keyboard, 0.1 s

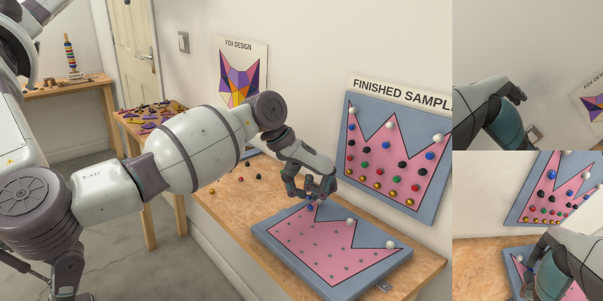R 182 459 628, -1 100 0, 98 1 -21, 0, tips 24 44 133, 27 73 136, 9 55 78. L -284 0 1247, 30 93 19, -83 36 -42, 119, tips 22 14 152, 30 -130 154, 6 -130 154. Base. Camera 1346, -1 46 89, 100 3 0

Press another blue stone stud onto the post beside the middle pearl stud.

R> d9 s18
